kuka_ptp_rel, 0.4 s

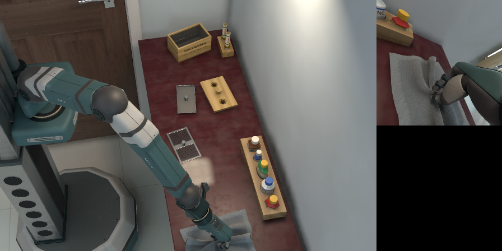R joints 40 62 80 1 0, 588 -431 808, 0 0 -100, 76 -65 0, 4, tips 15 32 125, 21 51 126, 4 51 126. Torso joints 661. Base. Camera 429 -1009 2255, 6 58 -81, 99 -10 0

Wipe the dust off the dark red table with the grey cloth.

PTP_REL {A1 -0.21, A2 -9.13, A3 3.67, A4 5.59, A5 -0.10}
GRIP(0.0)
SET_thumb({thumb_x 3.1, thumb_y 20.6, thumb_z -10.5})
SET_index({index_x -1.2, index_y -13.5, index_z -7.6})
SET_middle({middle_x 0.5, middle_y -6.7, middle_z -3.4})
